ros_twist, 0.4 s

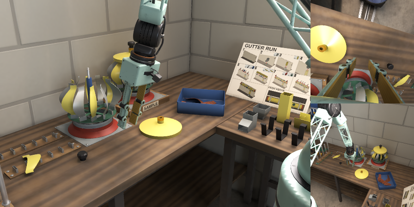R 743 -55 880, 21 14 -97, -10 99 12, 52. Base. Camera -42 624 1371, 64 -67 -38, -73 -69 -1

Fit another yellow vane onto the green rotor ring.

twist: {linear: {x: 0.065, y: 0.165, z: -0.012}, angular: {x: -0.01, y: 0.21, z: -0.14}}
gripper: {position: 0.052}
cmd_vel: {linear: {x: 0.000, y: 0.000}, angular: {z: 0.000}}
